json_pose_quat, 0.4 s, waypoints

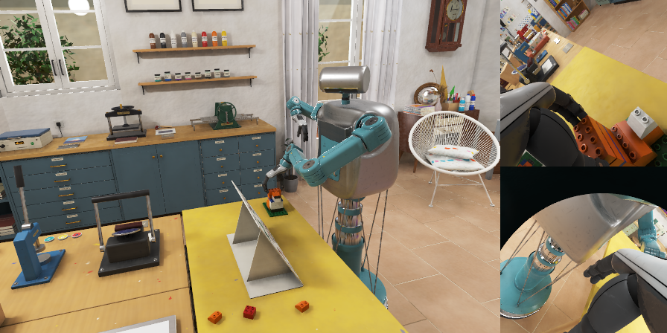R 102 -398 291, 1 0 -100, 0 100 0, 96, tips 15 -12 123, 21 106 124, 4 106 125. L 391 -93 113, 1 1 -100, -100 7 -1, 58, tips 15 -9 124, 20 -82 125, 4 -82 125. Base. Camera 853 1319 756, -22 -92 -33, -97 25 -5
{"right": {"position": [0.102, -0.398, 0.291], "rotation": [0.003, 0.000, 1.000, 0.000], "gripper": 0.096, "thumb": [0.015, -0.012, 0.123], "index": [0.021, 0.106, 0.124], "middle": [0.004, 0.106, 0.125]}, "left": {"position": [0.391, -0.093, 0.113], "rotation": [0.006, -0.682, 0.732, 0.002], "gripper": 0.058, "thumb": [0.015, -0.009, 0.124], "index": [0.020, -0.082, 0.125], "middle": [0.004, -0.082, 0.125]}, "base": [0.000, 0.000, 0.000]}

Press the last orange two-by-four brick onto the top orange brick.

{"left": {"position": [0.391, -0.092, 0.095], "rotation": [0.001, -0.682, 0.731, -0.001], "gripper": 0.043, "thumb": [0.016, -0.041, 0.119], "index": [0.021, -0.063, 0.123], "middle": [0.005, -0.070, 0.123]}}
